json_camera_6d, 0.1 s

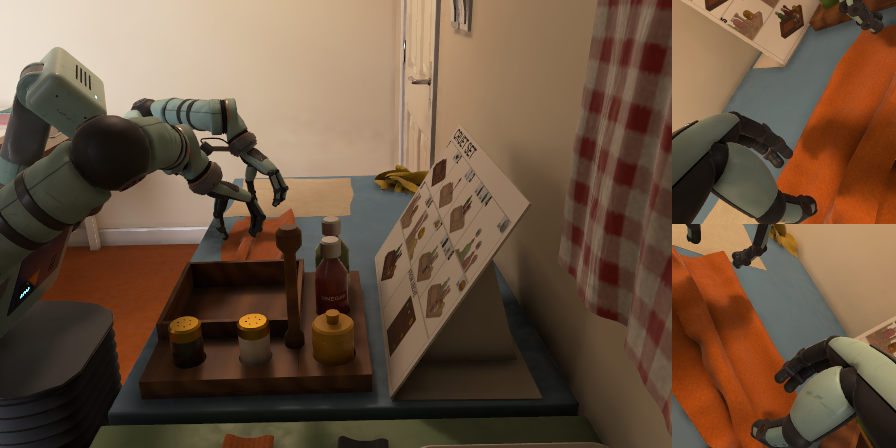R -185 15 1097, 3 93 37, 92 -16 35, 39, tips 13 13 104, 18 65 106, 3 65 105. L -156 -53 1270, 2 93 37, -93 -12 36, 40, tips 13 -13 104, 18 -66 105, 4 -66 105. Base. Camera 482, -2 -93 -37
{"right": {"position": [-0.185, 0.015, 1.097], "rotation": [-0.388, -0.327, 0.862, 0.921, -0.165, 0.353], "gripper": 0.039, "thumb": [0.013, 0.013, 0.104], "index": [0.018, 0.065, 0.106], "middle": [0.003, 0.065, 0.105]}, "left": {"position": [-0.156, -0.053, 1.270], "rotation": [-0.379, 0.353, -0.856, -0.925, -0.123, 0.359], "gripper": 0.040, "thumb": [0.013, -0.013, 0.104], "index": [0.018, -0.066, 0.105], "middle": [0.004, -0.066, 0.105]}, "base": [0.000, 0.000, 0.000]}

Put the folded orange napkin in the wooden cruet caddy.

{"right": {"position": [-0.188, 0.012, 1.105], "rotation": [-0.493, -0.306, 0.814, 0.869, -0.200, 0.452], "gripper": 0.040, "thumb": [0.013, 0.013, 0.104], "index": [0.018, 0.065, 0.106], "middle": [0.003, 0.066, 0.105]}, "left": {"position": [-0.150, -0.050, 1.261], "rotation": [-0.484, 0.336, -0.808, -0.875, -0.163, 0.457], "gripper": 0.040, "thumb": [0.013, -0.013, 0.104], "index": [0.018, -0.066, 0.105], "middle": [0.004, -0.066, 0.105]}, "base": [0.000, 0.000, 0.000]}
